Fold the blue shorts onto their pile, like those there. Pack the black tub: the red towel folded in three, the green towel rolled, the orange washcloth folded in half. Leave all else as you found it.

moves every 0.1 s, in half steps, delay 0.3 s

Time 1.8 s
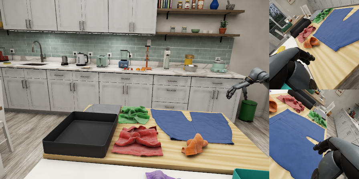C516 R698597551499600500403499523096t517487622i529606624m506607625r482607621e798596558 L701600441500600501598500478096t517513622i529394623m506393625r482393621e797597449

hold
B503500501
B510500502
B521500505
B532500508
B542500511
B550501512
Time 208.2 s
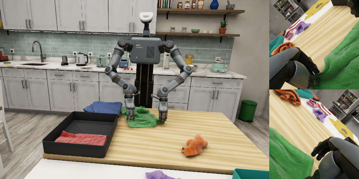C516 R500636534501600498516498401055t516511624i527582625m506582625r484583621e449571634 L555643540500600500507500600001t516460623i524443625m506442625r487449621e619563622

R502522497
hold
hold
R499500502
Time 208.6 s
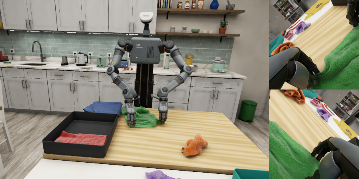C516 R501645531501600498520498402055t516511624i527582625m506582625r484583621e454571631 L555643540500600501507499600001t516460623i524443625m506442625r487449621e619563622

hold
hold
hold
R500502500
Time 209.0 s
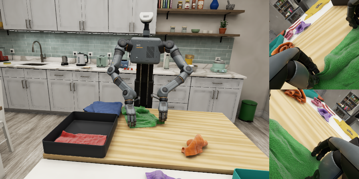C516 R502646531501600498520498402055t516511624i527582625m506582625r484583621e454571631 L555643540500600501507499600001t516460623i524443625m506442625r487449621e619563622

R502504501
R503506502
R502506504
R501506503
R502508501
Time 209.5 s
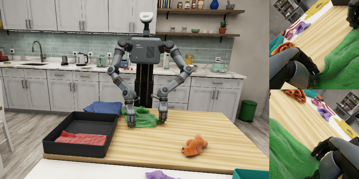C516 R502646531501600498520498402055t516511624i527582625m506582625r484583621e455572631 L554643540500600501507499600001t516460623i524443625m506442625r487449621e619563622

hold
R499506502500500500500t501500500
hold
R499508502
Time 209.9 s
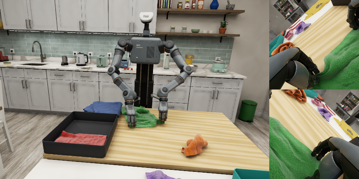C516 R502647531501600498520497402055t516511624i527582625m506582625r484583621e455572631 L554643540500600500507500600001t516460623i524443625m506442625r487449621e619563622

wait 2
Rt501503500i500498500m500499500r500495500
Rt501510500i500495500m500497500r501494500
Rt501516498i499491499m500495499
R499506502t501517498i499491499m500494499r500497500
Rt501514498i499491499m500494499r500496500
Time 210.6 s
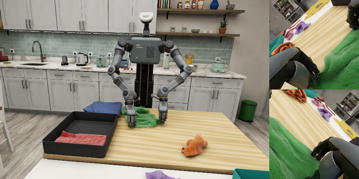C516 R502647532501600497520497402055t516511623i527582625m506582625r484580621e455572632 L555643540500600500507500600001t516460623i524443625m506442625r487449621e619563622

Rt501506500i500495500m500495500r501494500
R500506500t500501500r500496500
R499508502t500495501i500502501m500500501r500500499
Rt500490502i500505501m500502501r500504500
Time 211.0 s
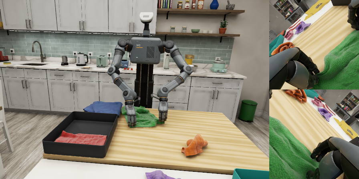C516 R502647532501600497520497402029t517529622i526572624m506576623r485575621e455572632 L555643540500600500507500600001t516460623i524443625m506442625r487449621e619563622

Rt500489502i501506501m500503501r500505500
Rt499488501
R497508501t499489501i500504500m500503501
Rt499490501i500503500
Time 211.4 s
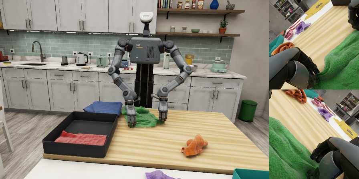C516 R502647532501600497520497402032t517525623i526573625m506574624r485574621e455572632 L555643541500600500507500600001t516460623i524443625m506442625r487449621e619563622

Ri500503500
Rt500503500i500498500m500499500r501494500
Rt501509499i500495500m500498500
Rt501515498i499492499m500496499
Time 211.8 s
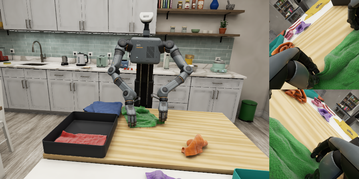C516 R502647531501600497520497402044t516516624i526577625m506576625r485577621e456572631 L555643540500600500507500600001t516460623i524443625m506442625r487449621e619563622

Rt502517497i499492499m500496499r500498500
Rt501515497i499492498m500495499r500497500
R499506502t501507499i500495499m500496500r500496500
Rt500503500i500496500m500496500r500496500
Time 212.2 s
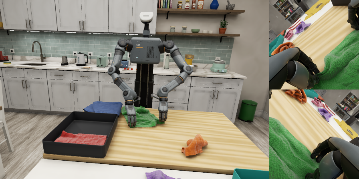C516 R502647532501600497520497402031t517525623i526572624m506574624r485571621e455572632 L555643541500600500507500600001t516460623i524443625m506442625r487449621e619563622

R499506502t500498501i500499501r500497500
R499508502t500497501r500497500
Rt499496501r500497500
Rt499496501m500499501
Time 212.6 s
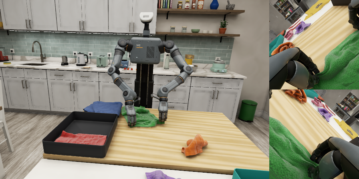C516 R502647531501600497520497402016t518535621i525566624m506569623r486566621e456572632 L555643540500600500507500600001t516460623i524443625m506442625r487449621e619563622

Rt499495501i500501500r500498500
Rm500500501r500499500
Rt500495502i500502501r500502500
Rt500497501r500501500
Rt500501500i500499500m500499500r500499500
Rt500504499i500497499m500498499
Rt500502500i500498500m500498500r500498500
Rt501506499i500497500m500498500
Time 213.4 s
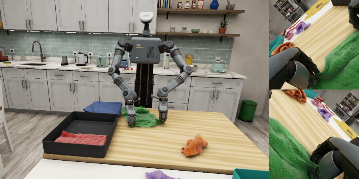C516 R502647531501600497520497402019t517531623i525566624m506568624r486564621e456572632 L555643540500600500507500600001t516460623i524443625m506442625r487449621e619563622

Rt501511497i500494499m500496500
Rt501513496i499492498m500495499r500499500
Rt501511496r500498500
Rt501509497i500494498m500497499r500497500
hold
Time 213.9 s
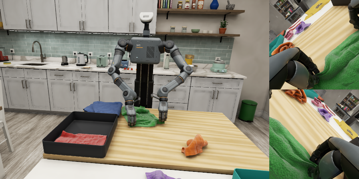C516 R502647531501600497520497402011t517537622i525563624m506565624r486562621e456572632 L555643540500600500507500600001t516460623i524443625m506442625r487449621e619563622

hold
Ri499493498m500497500
hold
Rt501509497
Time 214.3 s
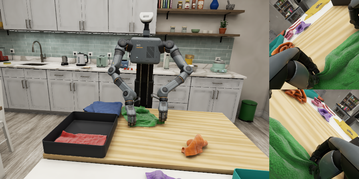C516 R502647531501600497520497402005t518540621i525561623m506561623r486559621e456572632 L555643540500600500507500600001t516460623i524443625m506442625r487449621e619563622

Rr500499500
Ri499492498
Rm500497499
Rr500499500
R496510502t501510497
hold
R498508503
Rt501510496i499491497m500497499r500499500
Rm500496499
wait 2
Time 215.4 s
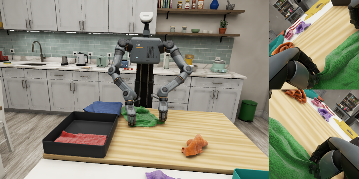C516 R502647531501600497520497402004t518541621i525561624m506561623r486558621e456572632 L555643540500600500507500600001t516460623i524443625m506442625r487449621e619563622

R497492505500504500500 L502486497498500499500
R498472508500506500500 L504472493496500500500
R501450510497508501500 L505458491495502501500
R504436509497510501500 L508448491493502500500
R504432509496512500500 L509442489493500500500e524476495
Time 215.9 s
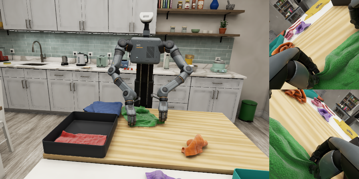C516 R502646532501600497519497402004t517541621i525561624m506560623r487557621e454573633 L555641540500600500507500600001t516460623i524443625m506442625r487449621e620562622

R501432505496512500500 L510444487493500500500
R501434503496510500500 L507442483493500500500
R502432501496508500500 L507440483493500500500
R502432501496508500500e488494497 L506440485493500500500
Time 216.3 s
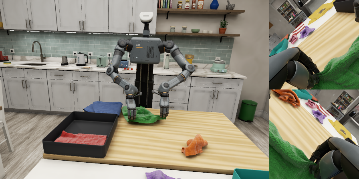C516 R502633534501600494511494401004t517541621i525561624m506560624r487557621e451573637 L557630537500600494507506600001t516460622i524443625m506442625r487449621e625558622

R503432499495508501500 L506438485493500500500
R503432495495508501500t502510496 L505436484493500500500
R505432491495508501500 L506436482493500500500e516472489
R505432487493506500500 L507434481495500501500
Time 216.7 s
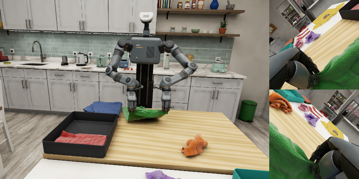C516 R503618534501600490504490401003t517541621i525561624m506560624r487557621e448572637 L558618534499599489508511599001t516460622i524443625m506441625r487449621e628554621

R506434485493506500500 L507434481495500501500
R505434484493506500500 L505432480493500500500
R506432482493506500500 L505432480493500500500
R504434481493506500500 L505434480493500500500
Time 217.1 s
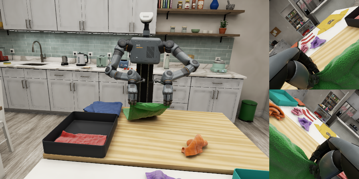C516 R504604532499599485499485401003t517541621i525561624m506560624r487557621e449571634 L559603530499599484508516598001t516459622i524442625m506441626r487449621e632548619

R505436480493506500500e503484474 L506434478493500500500
R506438478493504500500 L504436477493500500500
R506440478493502500500 L505438475491500499500e504474486
R506440478491502499500 L503442474491500499500
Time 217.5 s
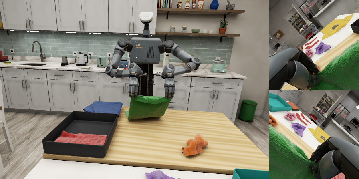C516 R505589528498598480494480402003t517541621i525561624m506561624r487557621e451569629 L560589525498598479508521597001t516459622i524442625m506441626r487449621e633543617

R504442477490500501500 L505442473493500500500
R503442474490500501500 L506442471493500500500
R503444471492500502500 L505442468490500501500m500513494
R504446470493500500500 L503446467490500501500
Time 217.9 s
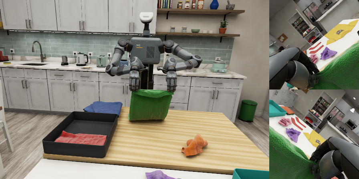C516 R506576523498597474493474404003t516541621i525561624m506561624r487557621e452565624 L561576519498596473508527596001t516459622i524442625m506441626r487450621e634539614

R503448467491500499500 L504446465490500501500
R503446463490500501500 L503446463493500500500e492478482
R504448461490500501500 L504446461491500499500e492474479
R504448458490500501500 L504446458490500501500e489480480
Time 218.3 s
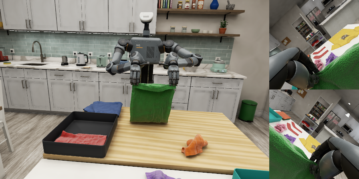C516 R507564517497595469493469405003t517542621i525561624m506561624r487557621e454561618 L562564512497594467507533594001t516459622i524442625m506441626r487450621e632535611

R502450457490500501500 L504450458490500501500
R502448453491500499500 L503448455490500501500
R503450451491500499500 L504450454490500501500
R503452451488500500500e513460470 L502450453490500501500
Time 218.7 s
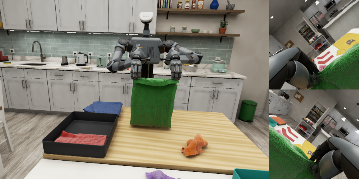C516 R507553508496593462494462408003t517542621i525561624m506561624r487557621e457554611 L563553503497592461507539592001t516459622i524442626m506441626r487450621e630531607

R503454448488500500500 L503452451490500501500
R502454445488500500500 L502452450488500500500
R502456445490500501500t502509497 L502454450488500500500
R503460448490500501500 L502458453490500501500
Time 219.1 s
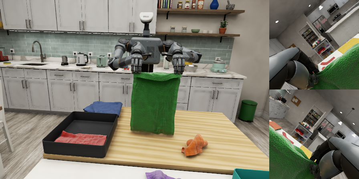C516 R508542497496590456494456411003t517542621i525561624m506561624r487557621e461546605 L564542492496589455507545589001t516459622i524442626m506441626r487450621e625528602

R503466455491500499500 L504464458493500500500
R501474466493500500500 L502474469493500500500
R500482477 L500480479
R500490488496500500500 L499490490
